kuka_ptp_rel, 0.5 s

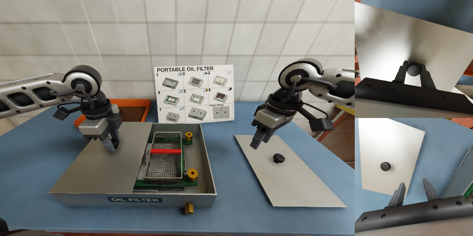R joints 97 35 -88 96 -83 95 13, 459 -137 119, 0 0 -100, -74 67 0, 46. L joints 96 83 -86 131 -83 97 -23, 308 314 104, 0 0 -100, 95 31 0, 31. Torso joints 412. Base. Head 19 36. Camera 123 28 401, 77 26 -58, 32 -95 0

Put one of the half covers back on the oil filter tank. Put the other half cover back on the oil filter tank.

R: PTP_REL {A1 -2.65, A2 9.43, A3 -1.21, A4 -6.09, A5 -3.14, A6 -1.63, A7 -70.00}
L: PTP_REL {A1 -0.04, A2 0.01, A3 -0.04, A4 0.02, A5 -0.06, A6 -0.06, A7 0.00}
L: GRIP(21.3)
